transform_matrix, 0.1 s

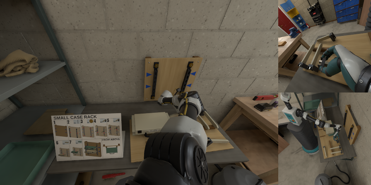R -50 -768 128, -61 -59 -53, -62 77 -15, 30, tips 14 25 124, 24 69 125, 6 70 125, -9 40 58, -21 41 53. Base. Head -60 36. Camera 32 -84 707, 40 -70 -58, -87 -50 0
matrix: -0.499 -0.619 -0.607 -0.050 -0.239 0.771 -0.590 -0.768 0.833 -0.150 -0.533 0.128; gripper: 0.030; thumb: 0.014 0.025 0.124; index: 0.024 0.069 0.125; middle: 0.006 0.070 0.125; ring: -0.009 0.040 0.058; little: -0.021 0.041 0.053
base: 0.000 0.000 0.000
head: -1.053 0.620

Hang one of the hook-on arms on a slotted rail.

matrix: -0.554 -0.510 -0.658 -0.035 -0.002 0.791 -0.611 -0.767 0.833 -0.337 -0.439 0.138; gripper: 0.015; thumb: 0.019 0.062 0.109; index: 0.022 0.050 0.119; middle: 0.006 0.050 0.117; ring: -0.010 0.040 0.057; little: -0.021 0.041 0.052
head: -1.050 0.620
